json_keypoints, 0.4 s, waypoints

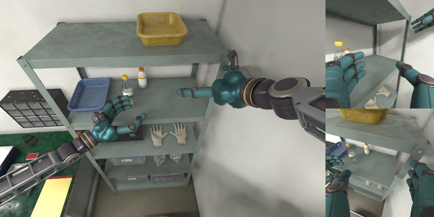R 587 -230 1707, 83 24 -50, 32 -95 7, 202, tips 0 -119 232, 37 116 235, 0 116 235, -37 116 235. L 635 113 1517, 65 -76 5, -76 -65 3, 111, tips 0 73 232, 37 -66 235, 0 -66 235, -37 -66 235. Camera 54 -4 2124, 69 -5 -72, -7 -100 0
{"right": {"points": [487.3, -259.2, 1767.2, 551.6, -125.1, 1699.7, 622.4, -334.7, 1714.8], "thumb": [0.0, -119.0, 232.1], "index": [36.8, 116.3, 234.7], "middle": [0.0, 116.3, 234.7], "ring": [-36.8, 116.3, 234.7]}, "left": {"points": [557.7, 204.0, 1510.8, 585.4, 70.3, 1519.0, 685.4, 155.2, 1515.6], "thumb": [0.0, 73.5, 231.9], "index": [36.8, -66.1, 234.7], "middle": [0.0, -66.1, 234.7], "ring": [-36.8, -66.1, 234.7]}}

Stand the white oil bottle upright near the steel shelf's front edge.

{"right": {"points": [487.2, -260.2, 1766.9, 551.5, -125.9, 1699.6, 622.5, -335.4, 1714.7]}, "left": {"points": [647.3, 81.2, 1476.4, 729.3, -27.7, 1470.8, 783.4, 90.2, 1478.8], "thumb": [0.0, 70.9, 231.9], "index": [36.9, -67.6, 234.7], "middle": [0.0, -67.6, 234.7], "ring": [-36.9, -67.6, 234.7]}}
